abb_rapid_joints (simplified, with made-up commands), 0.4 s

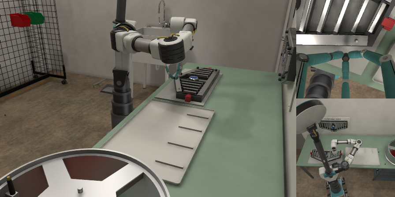R joints 99 50 -81 131 -82 98 17, 344 -131 107, 0 -1 -100, -42 -91 1, 11, tips 0 -11 199, 9 6 199, -11 6 199. Torso joints 265. Base. Camera 349 -1563 611, -10 91 -41, 99 11 0
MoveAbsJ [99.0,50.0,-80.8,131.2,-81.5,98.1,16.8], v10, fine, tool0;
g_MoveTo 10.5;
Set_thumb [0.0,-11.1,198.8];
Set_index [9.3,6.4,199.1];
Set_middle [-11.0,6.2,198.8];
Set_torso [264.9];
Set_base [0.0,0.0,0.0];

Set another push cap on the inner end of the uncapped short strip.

MoveAbsJ [99.6,25.7,-84.3,120.3,-84.1,95.0,29.9], v300, fine, tool0;
g_MoveTo 0.0;
Set_thumb [0.0,-1.5,195.9];
Set_index [-4.4,-0.8,193.3];
Set_middle [2.1,-1.3,193.7];
Set_base [0.1,-0.3,0.0];
